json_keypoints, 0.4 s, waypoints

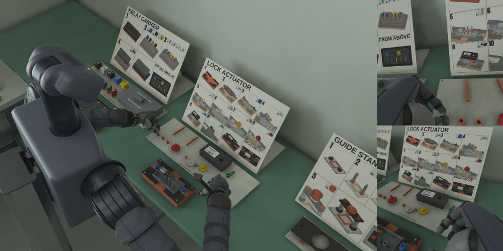R 420 -112 122, -18 56 -81, 95 31 0, 14, tips 15 26 124, 15 67 125, 6 43 74, -10 40 66, -21 39 60. L 464 287 38, 33 -32 -89, -82 -57 -9, 0, tips 15 -39 125, 16 -55 126, 6 -44 69, -10 -41 62, -21 -40 56. Camera -113 -804 1388, 38 56 -73, 82 -57 -1
{"right": {"points": [441.8, -179.4, 219.2, 404.2, -117.1, 122.3, 436.7, -106.6, 122.4], "thumb": [14.6, 26.1, 124.3], "index": [15.3, 67.3, 125.3], "middle": [6.3, 43.2, 73.8], "ring": [-9.9, 40.2, 65.7], "little": [-21.4, 38.6, 59.7]}, "left": {"points": [424.5, 325.9, 144.4, 455.7, 281.4, 37.0, 472.0, 292.7, 38.9], "thumb": [14.9, -39.1, 124.6], "index": [16.3, -55.4, 125.5], "middle": [6.4, -43.7, 69.4], "ring": [-10.0, -40.8, 62.0], "little": [-21.3, -40.0, 55.9]}}

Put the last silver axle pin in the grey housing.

{"right": {"points": [441.4, -179.6, 219.4, 403.8, -117.2, 122.5, 436.4, -106.7, 122.7], "thumb": [13.4, 26.0, 124.3], "index": [15.2, 67.2, 125.3], "middle": [6.3, 43.3, 73.6], "little": [-21.2, 38.6, 59.8]}, "left": {"points": [420.3, 315.7, 167.4, 451.4, 270.0, 60.4, 467.8, 281.3, 62.2], "thumb": [15.1, -43.5, 123.2], "index": [16.5, -51.8, 124.8], "middle": [6.4, -43.6, 69.8], "ring": [-10.2, -40.4, 63.0], "little": [-21.0, -40.4, 55.6]}}
